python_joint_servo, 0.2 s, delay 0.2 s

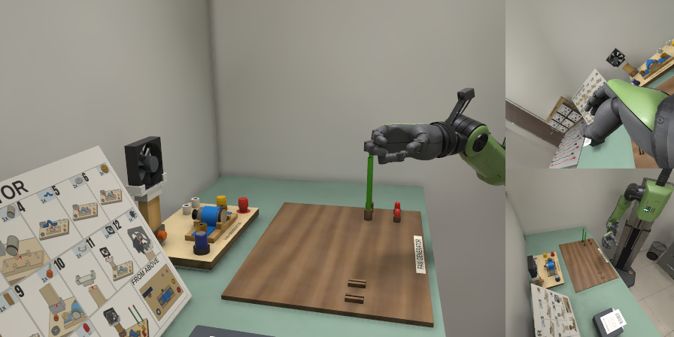R joints -10 15 132 -32 105, 511 -171 254, 77 64 0, 64 -77 0, 30, tips 15 24 124, 24 69 126, 6 69 126, -10 40 66. Torso joints 756. Base. Camera 1062 365 428, -46 -85 -27, -88 48 -3
arm.servo_j([-0.179, 0.263, 2.304, -0.551, 1.831])
arm.gripper.move(0.030)
arm.move_thumb(0.015, 0.024, 0.124)
arm.move_index(0.024, 0.069, 0.126)
arm.move_middle(0.006, 0.069, 0.126)
arm.move_ring(-0.010, 0.040, 0.066)
torso.move(0.756)
base.move(0.000, 0.000, 0.000)

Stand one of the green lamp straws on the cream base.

arm.servo_j([-0.167, 0.249, 2.290, -0.551, 1.818])
arm.move_ring(-0.010, 0.040, 0.067)
base.move(-0.048, 0.002, -0.087)
